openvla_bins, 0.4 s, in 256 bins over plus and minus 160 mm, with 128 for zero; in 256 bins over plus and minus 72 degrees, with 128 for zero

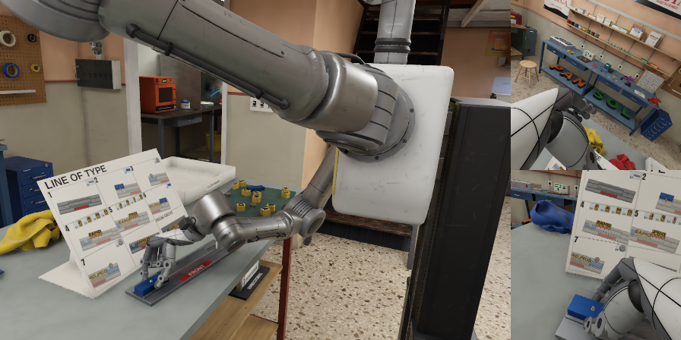R -250 267 891, -27 96 -11, -84 -18 51, 13, tips 15 30 134, 17 71 135, 7 48 68, -11 47 60. L -268 -280 775, -21 32 93, 95 -15 26, 104, tips 9 10 133, 25 -112 135, 6 -113 135, -11 -113 131. Base. Camera 542, 4 -96 -27

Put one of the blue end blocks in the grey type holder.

128 131 129 128 128 128 0 128 128 128 128 128 128 128 128 128 128 128 128 128 128 128 128 128 128 255 128 128 128 128 128 128 128 128 128 128 128 128 128 128 128
